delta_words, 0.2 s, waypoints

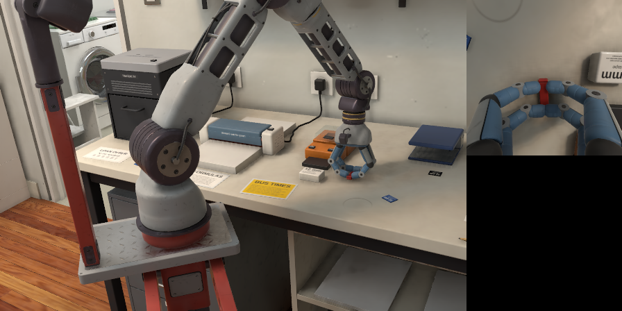R 266 630 1254, -6 99 -13, -87 1 49, 7, tips 18 -12 131, 18 11 131, -18 6 124, -18 -5 125. Base. Camera 633, -4 39 92, 100 9 0

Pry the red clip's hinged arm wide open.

R left 7 down 21 near 10 tipnear 6 tipleft 4 close 7t500504498i500493497m500496504r500503504 B500500500
